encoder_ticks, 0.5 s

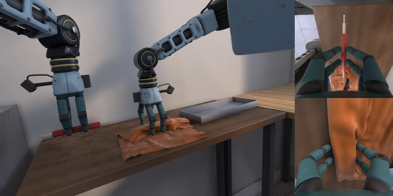R joints 91 -1 -116 77 -83 65 84, 444 55 20, 0 0 -100, -99 15 0, 59, tips 19 -38 131, 19 37 131, -19 38 131, -19 -38 131. L joints 104 68 -117 117 -92 76 39, 418 286 91, 0 0 -100, 99 -15 0, 10, tips 19 13 131, 19 -13 131, -19 -13 131, -19 12 131. Torso joints 644. Base. Camera -17 326 216, 85 -49 -18, -51 -85 -11
3086,2042,730,2922,1108,2789,3007,59,19,-38,131,19,37,131,-19,38,131,-19,-38,131,3232,2825,720,3374,1005,2908,2487,10,19,13,131,19,-13,131,-19,-13,131,-19,12,131,644,0,0,2048

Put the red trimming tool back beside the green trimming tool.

3160,2084,772,3013,1139,2835,3040,60,19,-38,131,19,37,131,-19,37,131,-19,-38,131,3232,2825,720,3374,1005,2908,2487,0,19,5,129,19,0,126,-19,2,125,-19,-1,125,644,0,0,2048
